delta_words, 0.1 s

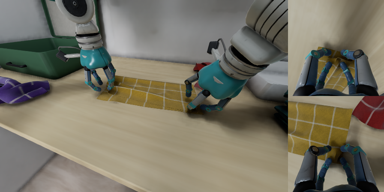R 150 182 231, -9 91 41, 66 36 -66, 35, tips 0 -25 123, 24 0 123, 0 24 124, -24 0 123. L -139 182 319, 2 100 9, -80 -3 60, 36, tips 0 25 123, 25 0 123, 0 -24 123, -24 0 123. Base. Head 2 36. Camera 1010, 0 59 81, 100 0 0

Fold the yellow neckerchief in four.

R right 1 up 17 near 3 open 6t500497500i503500500m500503500r497500500 L left 3 up 14 open 6t500503500i503500500m500497500r497500500
